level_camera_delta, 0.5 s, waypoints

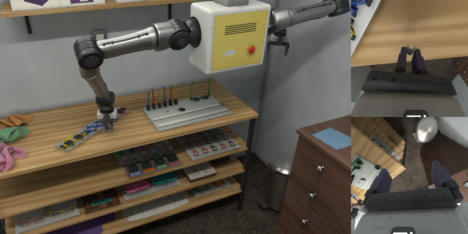R 608 653 1863, 0 100 0, 98 0 -18, 94. L -334 893 1388, 0 100 0, 100 0 9, 16. Base. Camera 959, 0 51 86, 100 0 0

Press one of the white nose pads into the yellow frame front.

R500500500 L372501468500438500495 B500500500
